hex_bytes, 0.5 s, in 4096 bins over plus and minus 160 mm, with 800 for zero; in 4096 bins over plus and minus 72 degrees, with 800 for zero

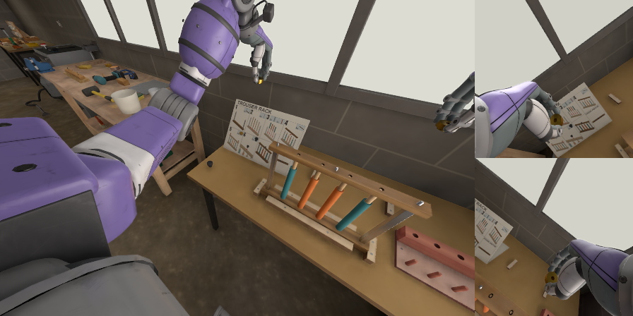R 422 168 276, 1 100 2, 51 -2 86, 20, tips 15 29 124, 24 63 125, 6 64 125, -10 43 56. L 72 167 548, 1 100 2, -59 2 -80, 20, tips 15 -28 124, 24 -63 126, 6 -64 125, -10 -43 56. Base. Head 37 44. Camera 645, 0 70 72, 100 0 0

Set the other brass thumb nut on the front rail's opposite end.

7FA8268278227FE7FFF188008008008008008008008008008008008008007E08247DA808802F1C8008008008008008008008008008008008007FC801800800800
